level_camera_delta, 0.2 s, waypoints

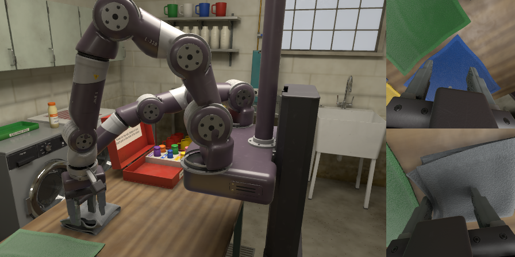R -374 581 853, -5 100 2, 32 -1 95, 70. L -271 426 637, -6 99 12, 87 -1 50, 62. Base. Camera 623, 0 29 96, 100 -1 0

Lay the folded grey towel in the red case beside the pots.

R500500500500500500500 L500500500500501500500 B500500500
